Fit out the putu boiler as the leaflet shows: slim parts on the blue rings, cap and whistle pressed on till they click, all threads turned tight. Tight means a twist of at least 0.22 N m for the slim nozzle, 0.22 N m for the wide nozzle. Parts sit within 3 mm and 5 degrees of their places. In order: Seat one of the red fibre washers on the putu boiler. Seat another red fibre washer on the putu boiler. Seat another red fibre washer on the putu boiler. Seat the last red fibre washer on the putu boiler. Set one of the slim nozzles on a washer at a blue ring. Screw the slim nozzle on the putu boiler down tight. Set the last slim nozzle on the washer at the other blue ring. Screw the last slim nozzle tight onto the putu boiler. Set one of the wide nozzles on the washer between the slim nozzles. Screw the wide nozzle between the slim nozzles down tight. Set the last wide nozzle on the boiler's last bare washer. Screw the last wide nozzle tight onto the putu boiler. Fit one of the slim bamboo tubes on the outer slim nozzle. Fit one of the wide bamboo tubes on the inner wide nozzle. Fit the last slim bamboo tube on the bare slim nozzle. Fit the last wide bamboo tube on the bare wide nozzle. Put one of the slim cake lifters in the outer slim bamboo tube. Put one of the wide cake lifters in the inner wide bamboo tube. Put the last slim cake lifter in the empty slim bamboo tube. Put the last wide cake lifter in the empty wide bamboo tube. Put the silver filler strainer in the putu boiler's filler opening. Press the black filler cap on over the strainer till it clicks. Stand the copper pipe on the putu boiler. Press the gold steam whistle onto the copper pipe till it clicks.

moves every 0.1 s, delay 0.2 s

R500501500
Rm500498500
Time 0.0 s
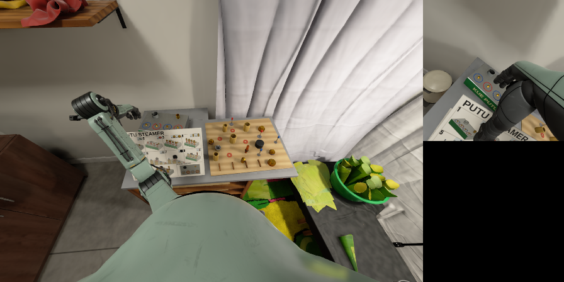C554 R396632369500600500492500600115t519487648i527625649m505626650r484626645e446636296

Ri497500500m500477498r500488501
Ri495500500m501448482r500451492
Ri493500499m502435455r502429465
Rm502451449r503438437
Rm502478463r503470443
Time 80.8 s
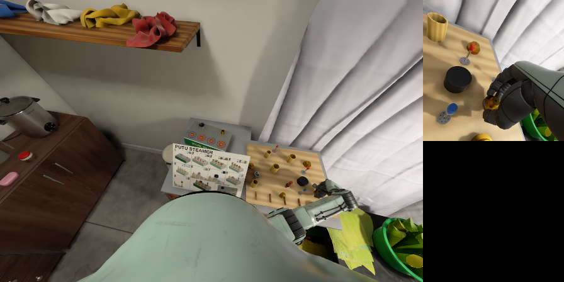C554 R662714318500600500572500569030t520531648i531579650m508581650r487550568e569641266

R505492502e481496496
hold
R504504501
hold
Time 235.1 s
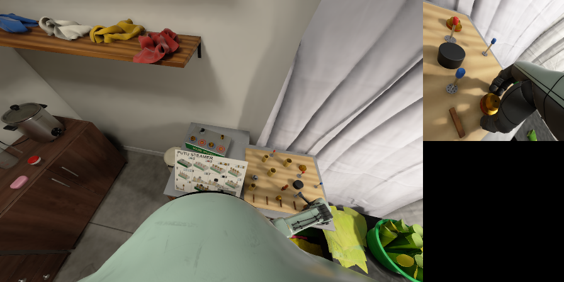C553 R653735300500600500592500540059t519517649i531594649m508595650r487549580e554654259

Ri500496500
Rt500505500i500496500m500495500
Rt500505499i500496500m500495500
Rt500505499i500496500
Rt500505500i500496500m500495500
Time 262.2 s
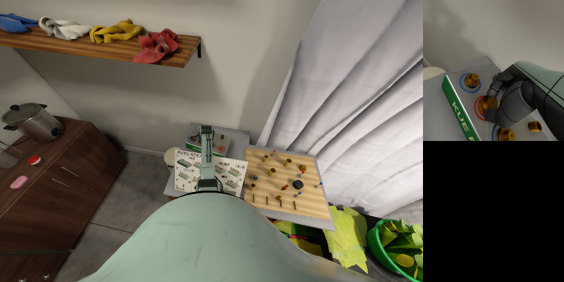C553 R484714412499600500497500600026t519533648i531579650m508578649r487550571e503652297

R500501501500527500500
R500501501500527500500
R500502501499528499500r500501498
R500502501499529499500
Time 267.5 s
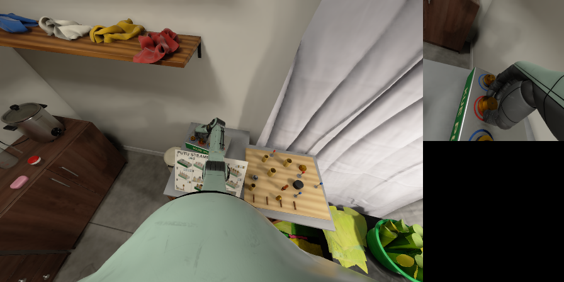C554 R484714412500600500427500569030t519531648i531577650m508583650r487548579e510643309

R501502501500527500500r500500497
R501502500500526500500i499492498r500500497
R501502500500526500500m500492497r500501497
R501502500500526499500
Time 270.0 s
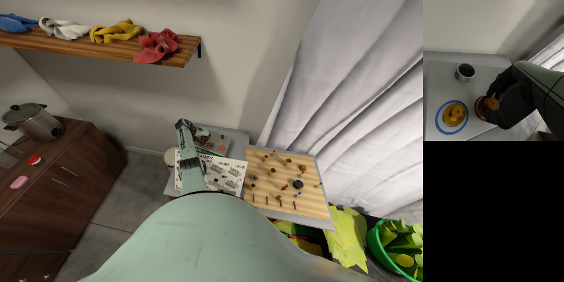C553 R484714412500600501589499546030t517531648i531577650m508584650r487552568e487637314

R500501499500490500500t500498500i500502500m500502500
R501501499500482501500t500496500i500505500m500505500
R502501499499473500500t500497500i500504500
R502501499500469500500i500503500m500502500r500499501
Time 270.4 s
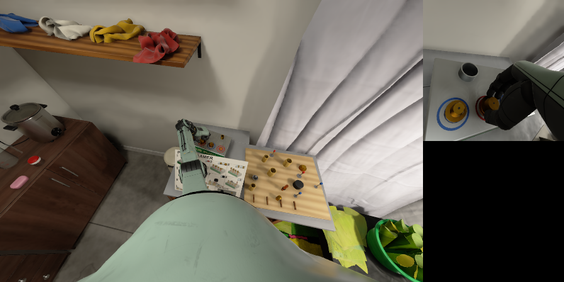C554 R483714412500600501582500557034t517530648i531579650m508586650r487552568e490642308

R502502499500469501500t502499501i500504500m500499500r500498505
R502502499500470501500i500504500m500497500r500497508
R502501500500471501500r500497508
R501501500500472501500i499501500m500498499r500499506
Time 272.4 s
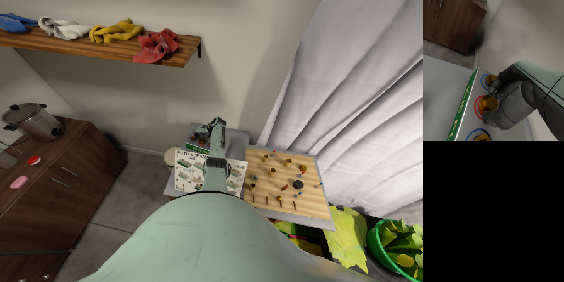C554 R484714411500600500418499557040t519527649i530586650m508586650r487548579e512638315

Rt500505500i500494500m500496500
R501502502500501500500m500496500
R501502501500502500500t500505500i500494500m500496500
R501501500500502500500t500499500i500494500m500496500
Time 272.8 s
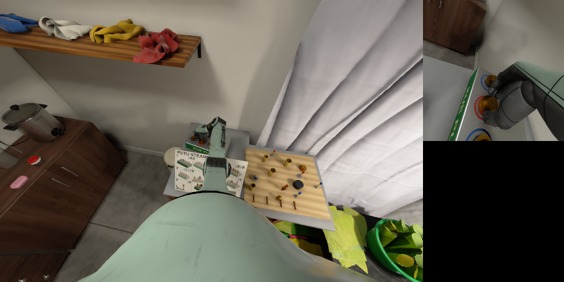C554 R484714411500600500418500558034t519530649i530582650m508584650r487548579e512638315

R501501501500503500500t500499500i500494500m500501500
R501502501500506500500t501504499i500497499m500499499
R502502500500509500500t501511498i499496498m500497499r500500497
R502502500500517500500t501514497i499495498m500495499r500500496
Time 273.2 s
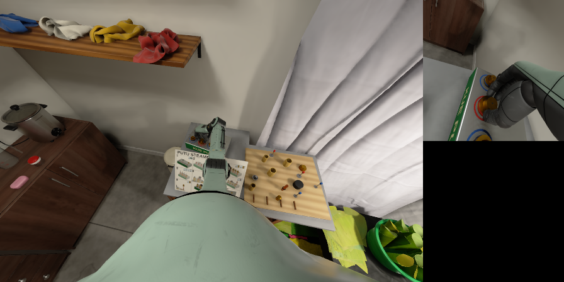C554 R484714412500600500421500562031t519529649i531577651m508582650r487548579e511640313

R501502501500525500500t501510498i499495498m500497499
R500502501500528500500t501507499r500500497
R500502501500528500500t501508498i499493498r500500497
R500502501500527499500t502510498m500498500r500500497
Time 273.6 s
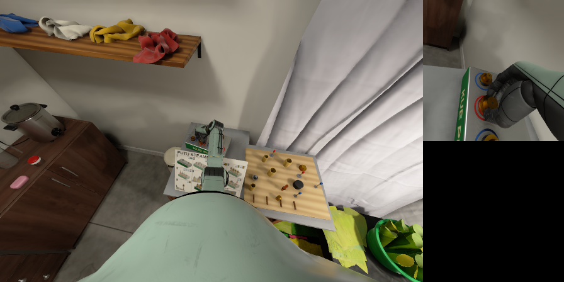C553 R484714412499600500443500582028t519532648i531579650m508579649r487548576e508648304

R501501501500526499500t502512497i499492498m500497499r500501497
R501502501500526500500t503513497i498491498r500501497
R500502501500526500500t503514497m500496499r500501497
R500501501500525499500r500501497
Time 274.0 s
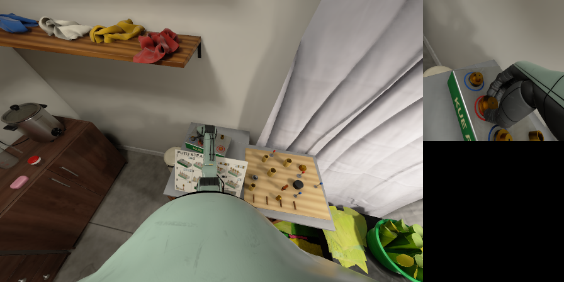C553 R484714412499600500481500598027t519533648i531579650m508579649r487549572e504652297

R500502501500526499500i499490497
R500502501500527499500r500501498
R500502501500526499500
R500502501499528500500
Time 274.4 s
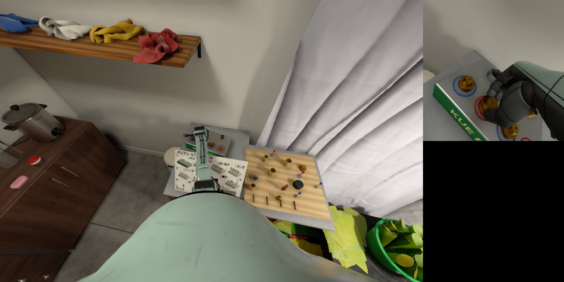C553 R484714412499600500522500598027t519533649i531579650m508578649r487550569e499652297

R500502501499530500500
R500502500499530499500
R500502500499528499500
R500502501499526500500
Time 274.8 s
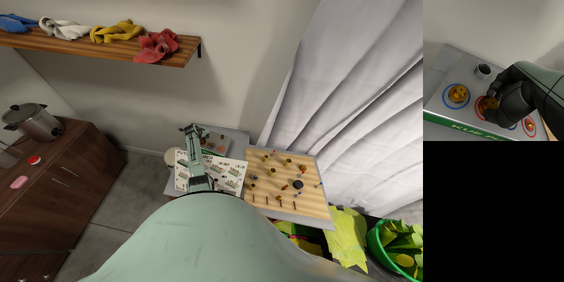C553 R484714412499600501562500579027t518533648i532578650m508579649r487551568e493647303

R500502501499526500500
R500502500499519500500
hold
Rt505514497r500501500
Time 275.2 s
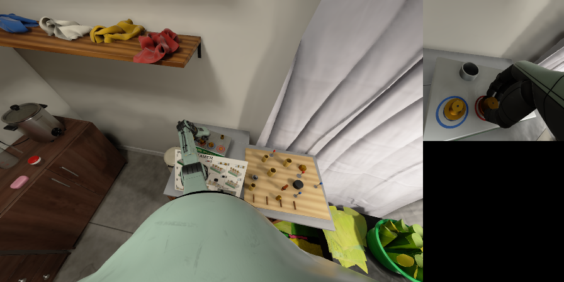C553 R484714412500600501587500549027t518533648i532578650m508579649r487551568e487637314

R500502500499500500500
hold
Ri498492498
Rt502506499i499496499m500498499
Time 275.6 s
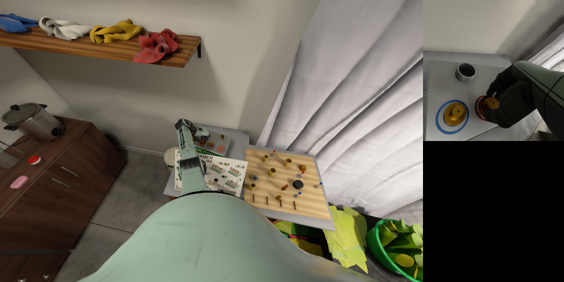C553 R484714412500600501589499546026t518533648i532578650m508579649r487551568e487636314

R500502500499499501500t500499500i501500500m500499500
R501502500499498501500i500501500m500501500
R501502500499497500500t500499500
R500502499499494500500t500499500i500502500m500501500
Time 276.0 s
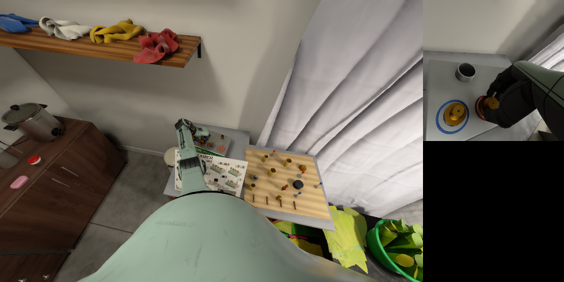C553 R484714412500600501589500546028t518532649i532578650m508579649r487552568e487637314

R500501499500490500500t500499500i500502500m500502500
R501501499500482501500t501495500i500506500m500506500r500499501
R502502499500473501500i500506500m500507500r500498506
R502502499500469500500i499505500m500507501
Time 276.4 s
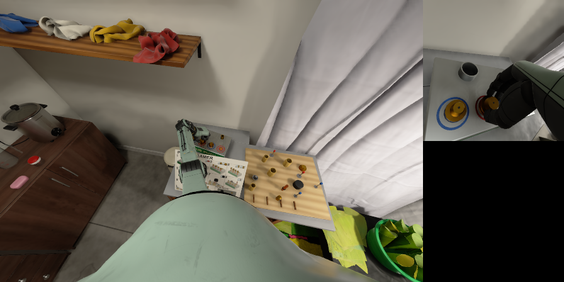C554 R483714412500600500582499557031t517531649i532580650m508582649r487552568e490642308

R502501499500469500500t501498500m500503501r500499507
R502501500500470501500m500499501r500499506
R502502500500471501500t501500500r500499505
R501501500500472501500m500498500r500499504
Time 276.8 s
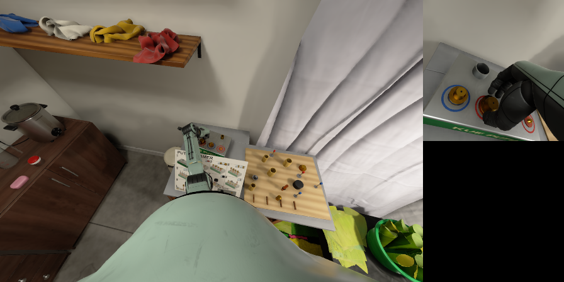C553 R483714412501600500553500585042t518527649i531586650m508589650r487549574e495649301

R502501500500473501500
R502501500500473501500
R502502500500474501500
R502502500500474501500
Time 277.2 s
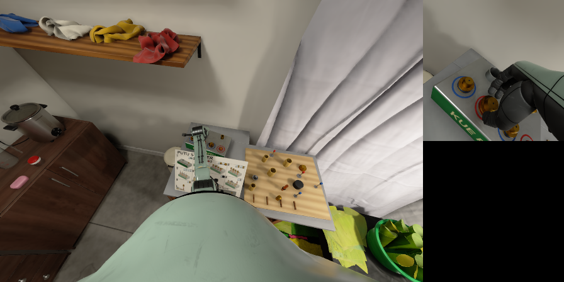C553 R483714412500600500507500600041t519526649i531586650m508586650r487548580e502652297

R502502500500474500500
R502501500499474500500
R501501500499473501500
R502502501499473501500
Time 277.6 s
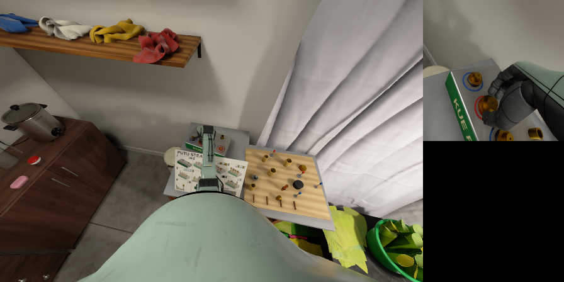C554 R484714412501600501472500596041t519526649i531586650m508586650r487548580e505651298

R502502501499472501500
R501501501499471501500
R501501500499474501500
R501501500499484501500
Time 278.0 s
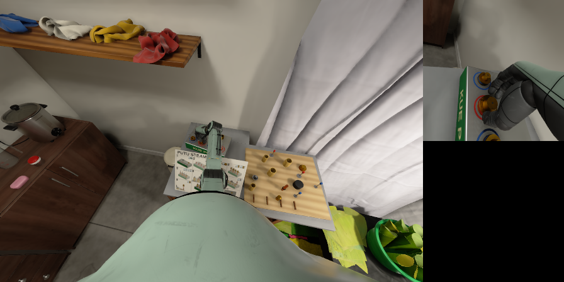C554 R484714412500600500435500576041t519526649i531586650m508586650r487548580e509645307

hold
hold
hold
hold
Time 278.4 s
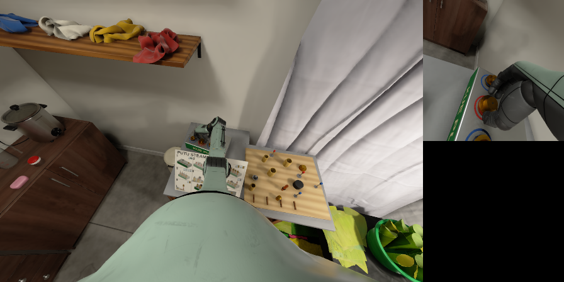C554 R484714411500600500418500557041t519526649i531586650m508586650r487548580e512637316

R502502501500501500500t500502500i500497500m500498500
Rt500504500i500494500m500495500
R501502501500501500500t500504500m500495500
R501501501500502500500t500504500i500494500m500495500
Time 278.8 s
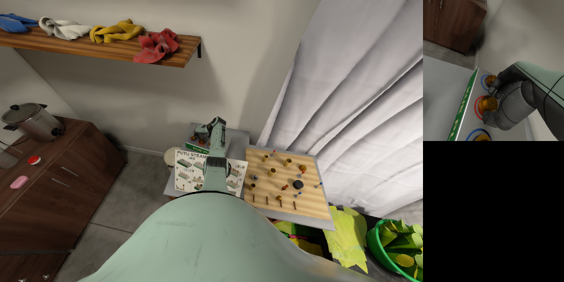C554 R484714411500600500418500558040t519527649i531586650m508586650r487548580e512638315

R501502500500502500500t500504500i500494499m500500499
R501502500500503500500t500499500i500494500
R501502501500505500500i500495500
R501502501500509500500t501503499i500499499m500497499
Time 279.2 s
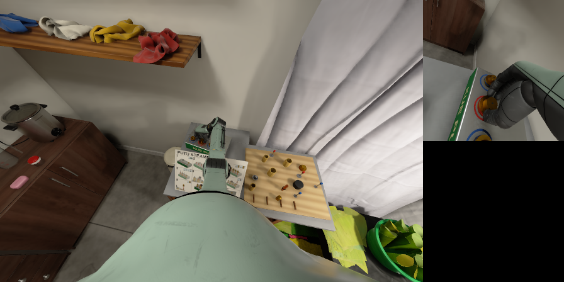C554 R484714412500600500420500560031t519530649i531578650m508583651r487548580e512639315

R501502501500518500500t501509498i499497498m500495499r500501497
R501502500500526500500t501508499i499498499r500500496
R501501500500528500500t501508499i499496499
R501501501500527500500t502508499i499495499m500498500r500500497
